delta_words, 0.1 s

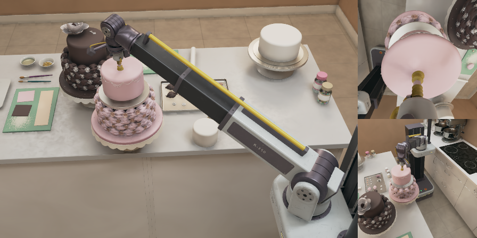R -219 986 1303, 2 100 8, -48 -6 88, 0. Camera 1374, 0 69 72, 100 0 0

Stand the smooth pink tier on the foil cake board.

R down 1 tipaway 0
